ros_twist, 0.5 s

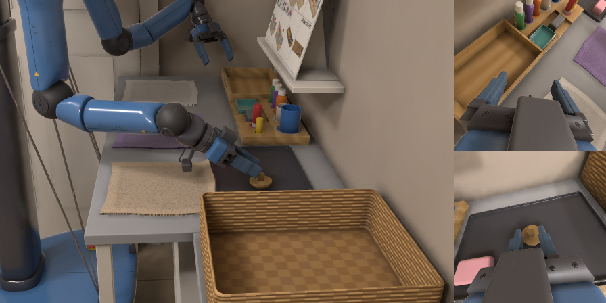R 553 -356 53, 85 0 -53, 1 -100 0, 34. L 520 323 127, 36 -56 -74, -84 -54 0, 94. Base. Camera 361 -1495 624, 10 90 -42, 99 -9 4

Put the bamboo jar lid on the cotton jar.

right_twist: {linear: {x: 0.034, y: 0.002, z: -0.027}, angular: {x: 0.00, y: 0.00, z: 0.00}}
right_gripper: {position: 0.030}
left_twist: {linear: {x: 0.000, y: 0.000, z: 0.000}, angular: {x: 0.00, y: 0.00, z: 0.00}}
left_gripper: {position: 0.094}
cmd_vel: {linear: {x: 0.000, y: 0.000}, angular: {z: 0.000}}
